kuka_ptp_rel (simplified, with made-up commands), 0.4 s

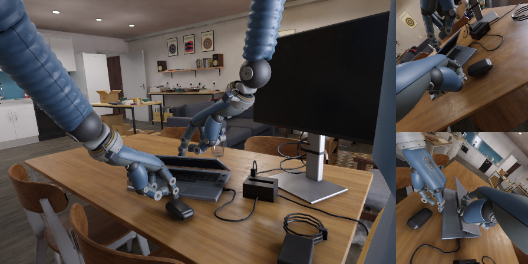R joints 111 -8 3 98 -5 28 0, 728 -151 869, 6 0 -100, 97 22 6, 0, tips 56 123 151, 52 179 192, 9 64 103, -19 60 95. L joints 80 11 43 52 -4 -24 -90, 769 56 757, 7 -1 -100, -29 96 -3, 0, tips 56 -124 151, 49 -173 194, 9 -64 103, -18 -60 95. Torso joints 416. Camera 98 272 1125, 83 -51 -21, -53 -85 -5

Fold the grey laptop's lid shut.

R: PTP_REL {A1 -4.83, A2 0.27, A3 0.07, A4 -3.87, A5 -1.85, A6 0.06, A7 -1.40}
R: SET_index({index_x -1.1, index_y -3.1, index_z 0.2})
L: PTP_REL {A1 0.29, A2 0.34, A3 -0.01, A4 0.87, A5 -0.06, A6 0.50, A7 -0.04}
L: SET_index({index_x 1.4, index_y -4.8, index_z -3.3})
